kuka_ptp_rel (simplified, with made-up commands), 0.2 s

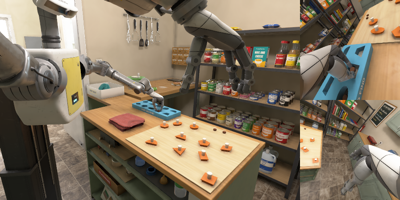R joints 1 124 13 123 101 -54 45, 532 -415 436, 0 0 -100, 100 0 0, 104, tips 9 -10 133, 25 112 135, 7 113 135, -11 113 131. L joints 12 83 -38 107 52 -30 35, 569 529 47, 5 -1 -100, -99 13 -5, 6, tips 16 -33 134, 17 -64 136, 7 -48 75, -11 -44 66. Torso joints 810. Base. Camera 363 -772 515, 10 95 -28, 99 -10 0

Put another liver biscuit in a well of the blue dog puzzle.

R: PTP_REL {A1 0.12, A2 -0.09, A3 -0.06, A4 0.03, A5 -0.04, A6 -0.07, A7 0.00}
L: PTP_REL {A1 -0.08, A2 -0.63, A3 -0.19, A4 -0.61, A5 -0.37, A6 0.24, A7 -0.24}
L: GRIP(0.0)
